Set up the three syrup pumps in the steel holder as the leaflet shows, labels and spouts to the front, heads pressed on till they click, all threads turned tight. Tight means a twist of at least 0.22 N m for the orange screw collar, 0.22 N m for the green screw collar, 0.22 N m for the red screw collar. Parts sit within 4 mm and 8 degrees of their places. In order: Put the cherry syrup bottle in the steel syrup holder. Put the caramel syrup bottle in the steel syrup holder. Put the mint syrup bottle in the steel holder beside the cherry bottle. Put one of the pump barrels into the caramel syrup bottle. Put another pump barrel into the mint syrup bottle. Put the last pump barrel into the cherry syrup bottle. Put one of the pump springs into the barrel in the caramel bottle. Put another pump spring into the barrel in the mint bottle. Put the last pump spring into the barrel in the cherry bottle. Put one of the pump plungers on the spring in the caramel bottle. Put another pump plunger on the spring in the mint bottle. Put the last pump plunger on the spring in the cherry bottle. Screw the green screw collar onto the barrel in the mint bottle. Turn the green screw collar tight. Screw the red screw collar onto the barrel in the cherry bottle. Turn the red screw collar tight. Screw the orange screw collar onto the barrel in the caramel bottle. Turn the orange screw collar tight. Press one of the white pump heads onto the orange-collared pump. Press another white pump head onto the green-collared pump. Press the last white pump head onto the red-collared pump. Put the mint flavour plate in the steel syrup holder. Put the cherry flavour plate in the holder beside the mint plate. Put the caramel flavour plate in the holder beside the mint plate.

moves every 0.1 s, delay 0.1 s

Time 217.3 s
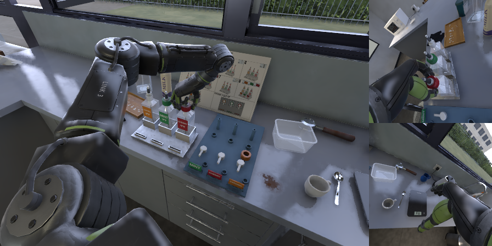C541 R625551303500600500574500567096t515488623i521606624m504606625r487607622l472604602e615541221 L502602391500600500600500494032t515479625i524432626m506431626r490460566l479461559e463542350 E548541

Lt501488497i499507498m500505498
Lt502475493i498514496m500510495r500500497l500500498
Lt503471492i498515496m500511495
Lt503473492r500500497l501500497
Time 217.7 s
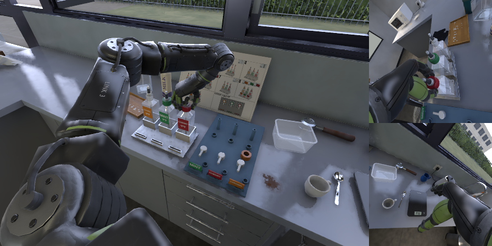C541 R625551303500600500574500567096t515488623i521606624m504606625r487607622l472604602e615541221 L502602391500600500600500496029t514477624i524433625m506433625r490459564l479461558e464542350 E548541

L500498498500501500500m499511496r500500497
L500498498500507500500l501499498
L500499498500515500500r500500497l500500498
L499499499500530500500
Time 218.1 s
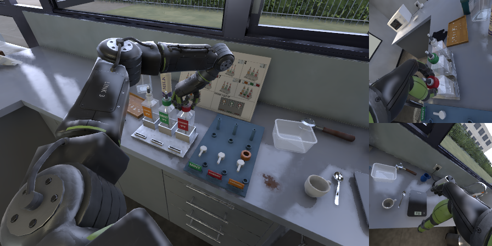C541 R625551303500600500574500567096t515488623i521606624m504606625r487607622l472604602e615541221 L502602391499600500599501489029t515476624i524432626m506432625r490460561l479460555e462542350 E548541

L499498499500545500500t503476493r500499497l500500498e470497496
L499498499500553500500
L499499498500555500500t502473491i498516495m500512495r500499498l500499498
L499499498500556500500t501470490i498517495m500513495r500499498l500499498e453508487
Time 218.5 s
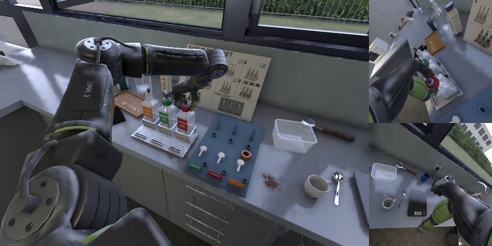C541 R625551303500600500574500567096t515488623i521606624m504606625r487607622l472604602e615541221 L502602391499600500571500430029t516476624i524432626m506433625r490459558l479460553e446542347 E548541

L499499499500556499500t501467488i498519494m500514494
L500499499500556499500r500499499l500499499
L500499499500555500500t501468489i497518494r499499499
L499499499500551500500t501469489
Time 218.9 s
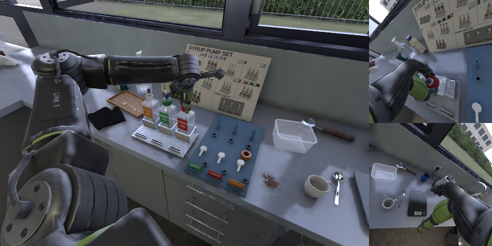C541 R625551303500600500574500567096t515488623i521606624m504606625r487607622l472604602e615541221 L502602391499600500496500400028t516476624i524432626m506433625r490458556l478459551e427549339 E548541

L499499499500548499500t500470490m500513495
L500499499499545499500t495471490m500511496
L501498498500485500500
Lt486472490m501508496
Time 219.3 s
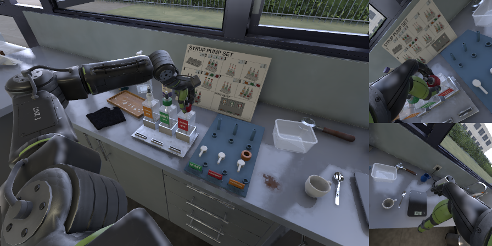C541 R625551303500600500574500567096t515488623i521606624m504606625r487607622l472604602e615541221 L502602392499600499439499421026t527475624i522431626m505436624r489457556l478458551e421553335 E548541

Lt486471490i500520494
hold
L499499499t494472490i498519494m500512495
L499499499500500500500t494473490i498517495
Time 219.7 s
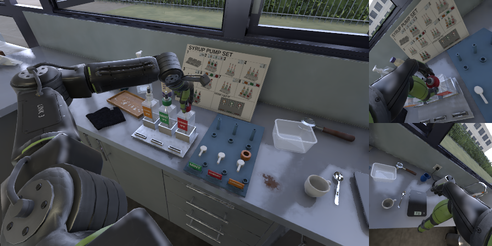C541 R625551303500600500574500567096t515488623i521606624m504606625r487607622l472604602e615541221 L502602391499600500465500406028t518476624i525432626m506433625r489457556l478458551e423552337 E548541

Lt493473491m500511496
Lt493474491
L500499498500502500500t494468488i497519494m500514494
L500498498500505500500t494467487
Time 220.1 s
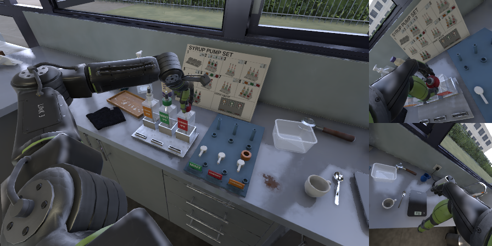C541 R625551303500600500574500567096t515488623i521606624m504606625r487607622l472604602e615541221 L502602391499600500465500406028t517476624i525432626m506433625r489457556l478458551e423552337 E548541

L500498499500506500500i497520493
L500499499500505500500
hold
Lt493466487
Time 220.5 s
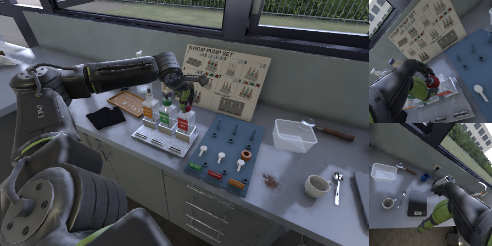C541 R625551303500600500574500567096t515488623i521606624m504606625r487607622l472604602e615541221 L502602391499600500460500408028t518476624i525432625m505434625r489457556l478458551e422552337 E548541

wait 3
Lt492467487
hold
L501499498
hold
Lt491467487i497519494m501513495
hold
Lt495473491i498515496m500511496
Lt496490498i499506499m500504499
Lt500501500i500499500m500499500
Lt500503500i500497500m500497500
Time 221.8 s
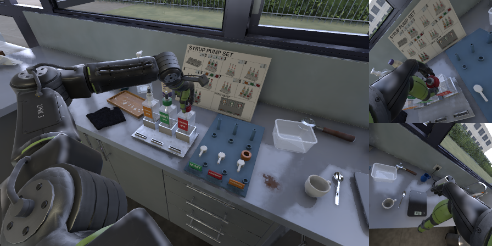C541 R625551303500600500574500567096t515488623i521606624m504606625r487607622l472604602e615541221 L503602391499600500460500408029t518476624i524431626m505433625r489457556l478458551e423552337 E548541

Lt499503500i501497500m500496500
hold
L499497499t499505500i500496500m500495500r500500501l500500501
L499488499t499504500i499496500m501495500r500500503l501502503
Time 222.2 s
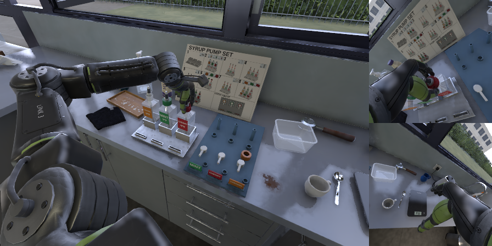C541 R625551303500600500574500567096t515488623i521606624m504606625r487607622l472604602e615541221 L503602391499600500459499409036t518480625i525428626m505429625r489457556l478458551e422552337 E548541

L500477498t498502500r500501503l501503504
L500465498r500502506l501503504
L501458498500499500500r500501504l500501505
L506468495500497500500r500500504l500499503
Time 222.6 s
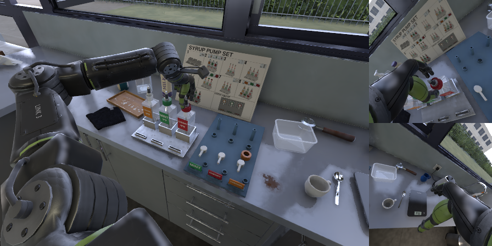C541 R625551303500600500574500567096t515488623i521606624m504606625r487607622l472604602e615541221 L503591391499600500460500409043t516483625i524424626m506425625r490459561l478462556e423551337 E548541

L513486492500496500500t499501500i500498500m500498500r500500502l501499503
L524505487500494500500r500500502e519487510
L532520483500491500500r500500502
L538527480501490500500
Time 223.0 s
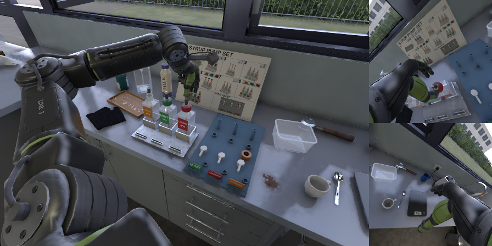C541 R625551303500600500574500567096t515488623i521606624m504606625r487607622l472604602e615541221 L510588388499600500467499406045t515483625i524423626m506423625r490459564l479461559e430546341 E548541

L540530478500490500500r500501501
L540530478500489500500
L540531478500489500500e551493515
L540530478501489499500e555496512
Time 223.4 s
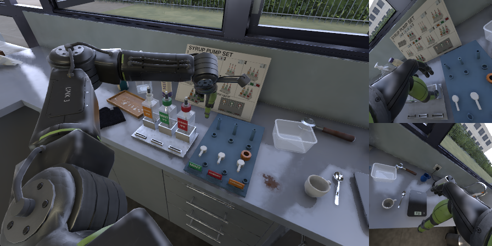C541 R625551303500600500574500567096t515488623i521606624m504606625r487607622l472604602e615541221 L527602379499600500482499402046t515483625i524422626m506423625r490460566l479461560e449542348 E548541

L540529479501489499500e558498508
L540530478500489500500
L540529478500489500500
L540529478500490499500
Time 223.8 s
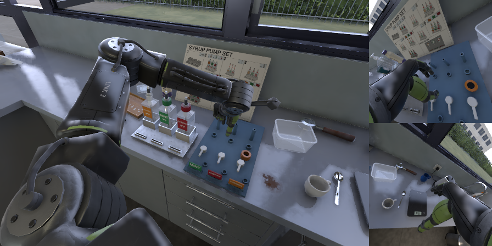C541 R625551303500600500574500567096t515488623i521606624m504606625r487607622l472604602e615541221 L544615370499600499498499400046t515483625i524422626m506423625r490460566l479461560e473543351 E548541

L538528480500490499500
L529522484501492499500
L520515488501495499500
L510507493500497500500
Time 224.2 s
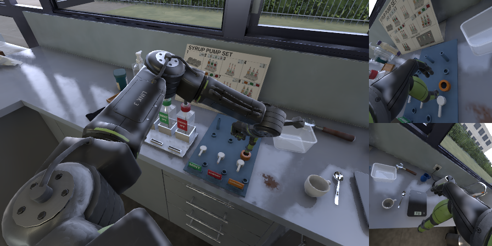C541 R625551303500600500574500567096t515488623i521606624m504606625r487607622l472604602e614541221 L559627363500600500511500401046t515483625i524422626m506423625r490460566l479461560e491550348 E548541

hold
hold
hold
hold
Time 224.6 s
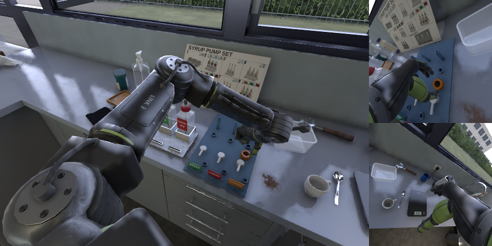C541 R625551303500600500574500567096t515488623i521606624m504606625r487607622l472604602e615541221 L560628362499600499513499401046t515483625i524422626m506423625r490460566l479461560e493551348 E548541

hold
hold
L500499500
hold
hold
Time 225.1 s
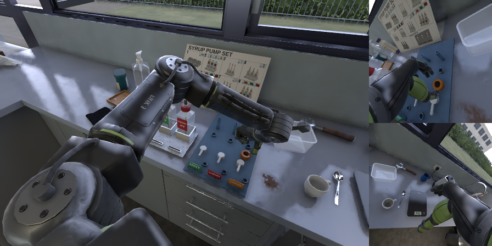C541 R625551303500600500574500567096t515488623i521606624m504606625r487607622l472604602e614541221 L561628362500600499513500401046t515483625i524422626m506423625r490460566l479461560e493551348 E548541

hold
L499505499e503501499
L498512499e503504499
L498518499e503508499
L499519499500501500500t500494500i500507500m500506500
